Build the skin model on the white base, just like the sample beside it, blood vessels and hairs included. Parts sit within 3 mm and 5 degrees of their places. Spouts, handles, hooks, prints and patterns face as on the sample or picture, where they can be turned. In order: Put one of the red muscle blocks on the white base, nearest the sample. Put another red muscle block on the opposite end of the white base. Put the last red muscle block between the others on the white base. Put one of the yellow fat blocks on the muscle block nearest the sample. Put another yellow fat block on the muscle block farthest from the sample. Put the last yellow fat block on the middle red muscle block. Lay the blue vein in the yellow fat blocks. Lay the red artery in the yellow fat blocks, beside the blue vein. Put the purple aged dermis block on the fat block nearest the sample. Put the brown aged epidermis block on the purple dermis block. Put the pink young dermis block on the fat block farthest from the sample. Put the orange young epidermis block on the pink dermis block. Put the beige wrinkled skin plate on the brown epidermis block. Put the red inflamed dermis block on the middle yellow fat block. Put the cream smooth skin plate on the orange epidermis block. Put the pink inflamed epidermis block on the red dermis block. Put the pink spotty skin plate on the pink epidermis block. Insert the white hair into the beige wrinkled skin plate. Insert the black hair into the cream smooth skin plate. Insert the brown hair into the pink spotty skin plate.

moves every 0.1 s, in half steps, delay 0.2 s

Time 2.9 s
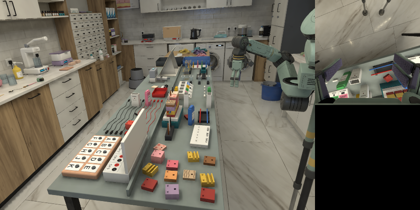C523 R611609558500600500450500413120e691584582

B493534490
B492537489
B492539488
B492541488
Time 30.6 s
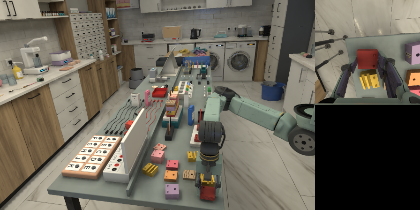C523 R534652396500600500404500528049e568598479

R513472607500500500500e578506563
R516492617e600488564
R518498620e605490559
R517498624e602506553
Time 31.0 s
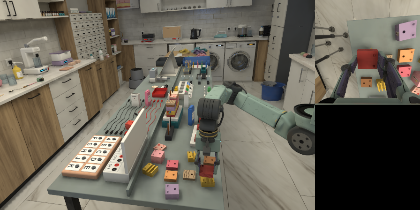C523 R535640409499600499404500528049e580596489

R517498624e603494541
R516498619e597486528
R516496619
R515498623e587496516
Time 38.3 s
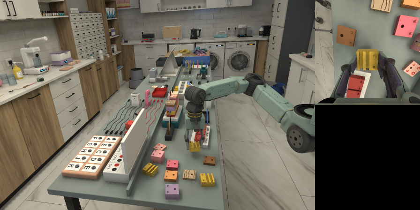C523 R532645461499600500400499506049e611593502

R544490617500516500500
R542498617502516500500
R542502617502516498500
R543504613500514498500
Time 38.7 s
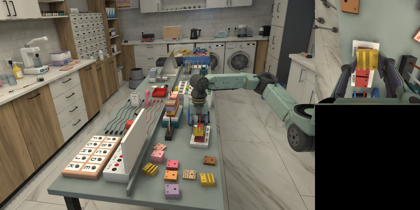C523 R541640486499600499401499517049e627593505

R534508592500510500500
R525512568502506500500
R513508536
R503502510502502500500
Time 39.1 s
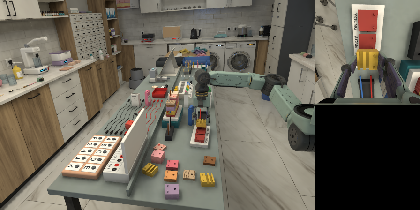C523 R549642508499600499404500526049e638596505

hold
hold
R500508498
R500516498
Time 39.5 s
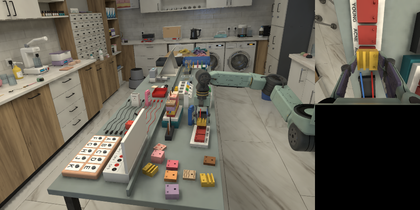C523 R550642511499600500404500528049e640596505

R500518498
R500516498
R500516500
R500518500
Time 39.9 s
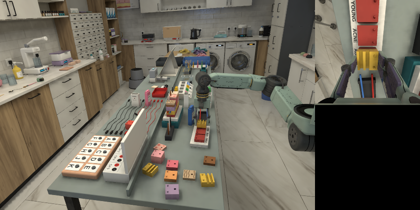C523 R550645511499600500404499528049e640598506

R500516500
R500512500
R500508500
R500502500
hold
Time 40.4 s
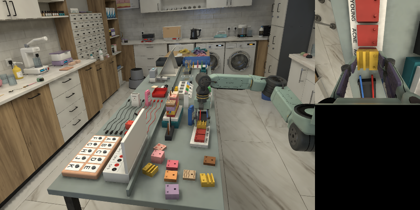C523 R550646511499600500404499528049e640598506

hold
R500502500500500498510
R500502500500500498507
hold
hold
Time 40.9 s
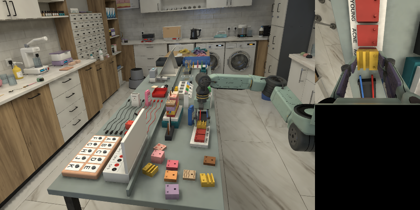C523 R550646511500600500404500528050e640598506

R498482498
R496452497
R484438482498508500500
R462446454498522502500
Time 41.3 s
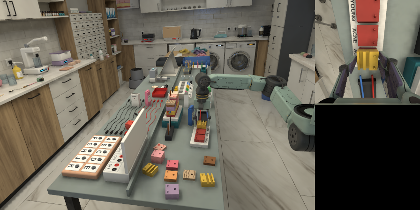C523 R550645511500600500404500528056e639597506

R441466431498534502500
R434488424498542500500
R436502424498548500500
R436506426498550502500
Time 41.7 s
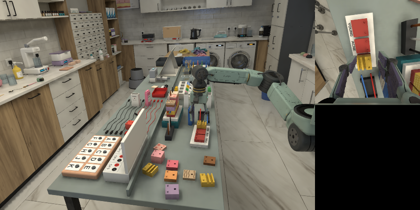C523 R543634502499600499409500542056e632590504

R436506426497552504500
R439504429497554504500
R441504431497556504500e441496488
R441504431497558504500e437510489
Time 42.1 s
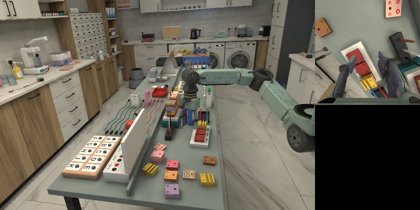C523 R529635485498600498430500572056e618586502

R439506431499558504500e436502483
R441506431499558504500e437492475
R438504427499562504500e431508476
R436506426499562504500e427510472
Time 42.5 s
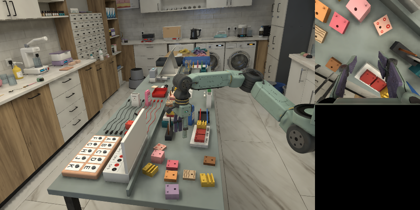C523 R516636470495600498466500594056e605585498

R432510422499562504500
R430512420501560504500e420502452
R427514415501558506500e412518447
R425522413501554504500e414518440
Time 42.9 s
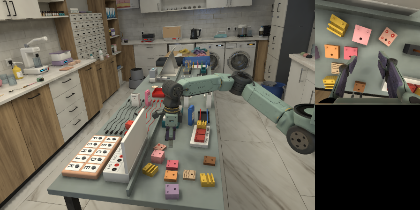C523 R502638454493600501512500599056e588585490

R432522422501546504500
R446518436501532504500
R467512461500518502500
R486506484500508502500
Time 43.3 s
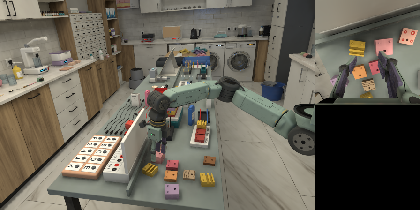C523 R487642436492600505549500587056e570588477

hold
R500500502
hold
R500512500
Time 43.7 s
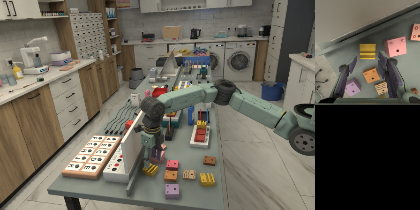C523 R483643430491599506556500583056e566589472

R500534500
R500544502
R500540502
R500530500
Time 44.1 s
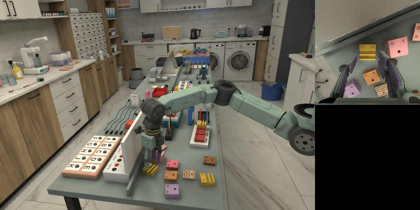C523 R482647430491599506556500583056e565590473

R500524500
R500516500
R500508500
hold
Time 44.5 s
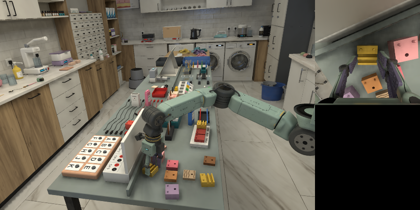C523 R482654431491599506556500583056e565593474

hold
R500500500498500500460
R500500500498500500460
R500500500500500500460
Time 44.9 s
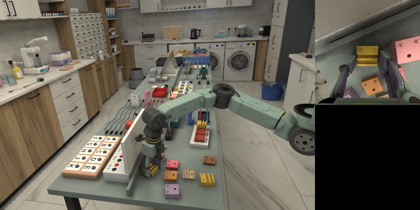C523 R482655431491599506556500583056e565594474

hold
hold
hold
R500500500500500500460
